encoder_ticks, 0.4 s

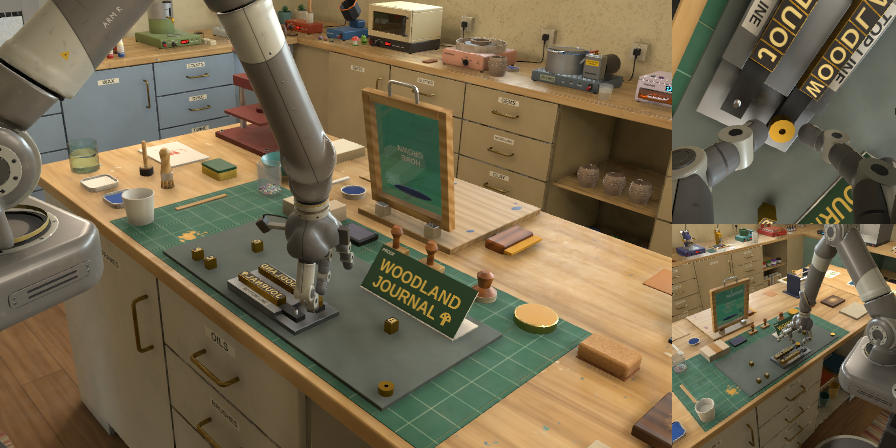R joints 21 39 -4 118 22 21 -74, 517 -182 56, 14 5 -99, 94 32 14, 27, tips 0 -27 175, 30 104 171, 0 24 178, -30 104 171. Torso joints 878. Base. Camera -332 -832 693, 74 53 -42, 59 -81 2
2286,2496,1998,3394,2300,2288,1205,27,0,-27,175,30,104,171,0,24,178,-30,104,171,878,0,0,2048

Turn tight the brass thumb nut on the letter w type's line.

2414,2527,2129,3321,2038,2418,743,27,0,-27,175,30,124,158,0,23,178,-30,123,158,877,0,0,2048
